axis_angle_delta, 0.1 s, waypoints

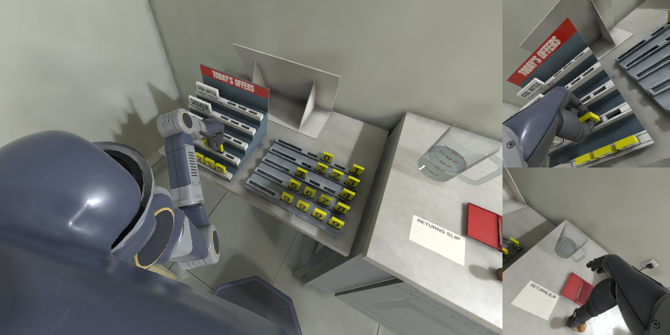R 516 -338 1119, 0 0 -100, 100 0 0, 96, tips 15 -12 123, 21 106 124, 4 106 125, -13 107 122, -28 104 102. L 446 399 892, 5 1 -100, -99 -9 -5, 0, tips 15 -36 123, 16 -56 125, 6 -45 63, -10 -43 56, -22 -42 51. Base. Head 32 56. Camera 94 37 1470, 48 30 -83, 53 -85 0

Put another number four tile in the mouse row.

right position: 0.0 0.0 0.0
left position: 0.0 0.0 -0.8; thumb: 0.1 -0.9 -0.3; index: 0.2 1.0 -0.4; middle: 0.0 0.0 0.1; ring: 0.0 0.0 0.0; little: 0.0 0.0 0.0
base: 0.0 0.0 -0.1
head: -0.1 0.0
